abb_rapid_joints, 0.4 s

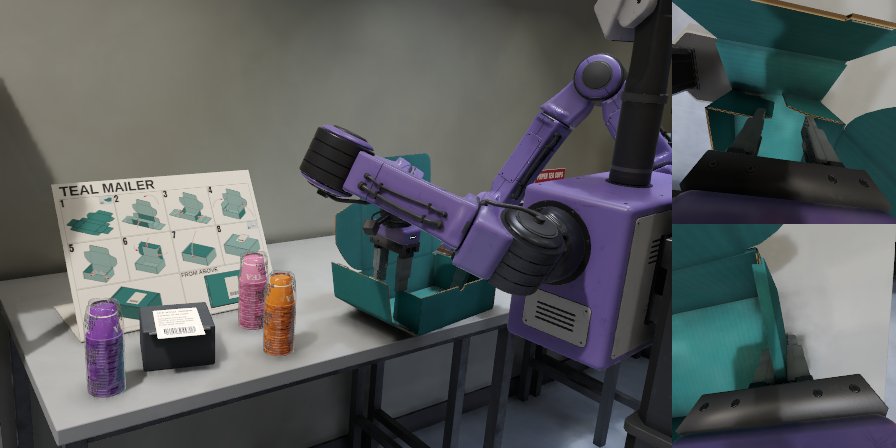R joints 145 2 20 124 -67 -21 -94, 460 -138 825, 32 0 -95, 2 -100 0, 14. L joints 115 35 64 110 80 86 134, 456 98 888, 4 -1 -100, 100 0 4, 52. Torso joints 668. Base. Camera -429 1008 1347, 73 -63 -26, -64 -77 5
T_ROB_R: MoveAbsJ [145.5,2.1,20.2,123.5,-67.0,-20.7,-93.8], vmax, fine, tool0;
T_ROB_R: g_MoveTo 13.9;
T_ROB_L: MoveAbsJ [115.4,34.6,64.3,110.0,79.5,86.3,133.9], vmax, fine, tool0;
T_ROB_L: g_MoveTo 52.1;
Set_torso [668.4];
Set_base [0.0,0.0,0.0];

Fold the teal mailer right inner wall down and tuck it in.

T_ROB_R: MoveAbsJ [145.3,-3.8,17.8,122.8,-72.8,-14.5,-88.2], vmax, fine, tool0;
T_ROB_R: g_MoveTo 23.9;
T_ROB_L: MoveAbsJ [115.1,34.3,64.2,109.6,79.6,86.3,133.6], vmax, fine, tool0;
T_ROB_L: g_MoveTo 52.6;
Set_torso [667.0];
